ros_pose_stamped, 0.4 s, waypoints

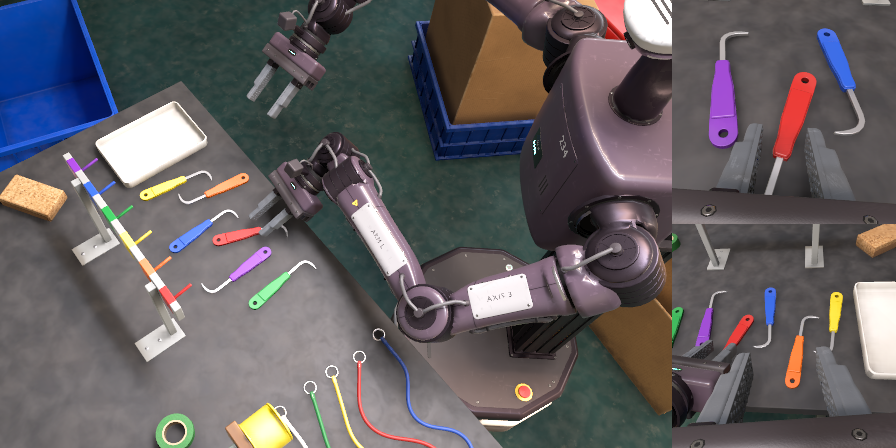R 631 -145 198, 55 61 -58, 74 -67 0, 47. L 627 23 33, 68 45 -57, 55 -83 0, 32. Camera 528 615 1088, -4 -49 -87, -100 -4 7
right_pose: {position: {x: 0.6308, y: -0.1452, z: 0.1976}, orientation: {x: -0.813, y: -0.357, z: -0.420, w: 0.188}}
right_gripper: {position: 0.0474}
left_pose: {position: {x: 0.6267, y: 0.0229, z: 0.0327}, orientation: {x: -0.848, y: -0.258, z: -0.444, w: 0.132}}
left_gripper: {position: 0.0317}

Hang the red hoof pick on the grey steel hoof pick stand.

right_pose: {position: {x: 0.6308, y: -0.1452, z: 0.1975}, orientation: {x: -0.813, y: -0.358, z: -0.420, w: 0.187}}
left_pose: {position: {x: 0.6388, y: 0.0179, z: 0.0624}, orientation: {x: -0.871, y: -0.205, z: -0.443, w: 0.061}}
